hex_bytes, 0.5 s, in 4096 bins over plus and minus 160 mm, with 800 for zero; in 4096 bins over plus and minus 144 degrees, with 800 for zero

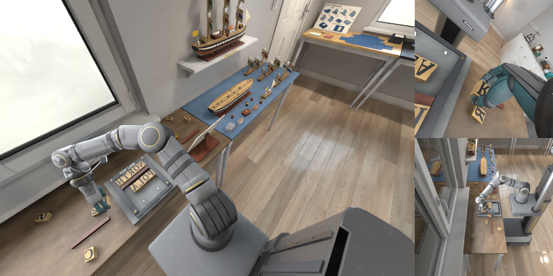R -390 618 202, -1 100 1, 51 1 -86, 33, tips 13 16 104, 18 62 106, 3 62 105. Base. Head -48 50. Camera 697, 0 76 65, 100 0 0

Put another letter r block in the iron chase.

A747B88097FF7FF766C4A7FA7ED8077FB80C8027FF810801800800800800800
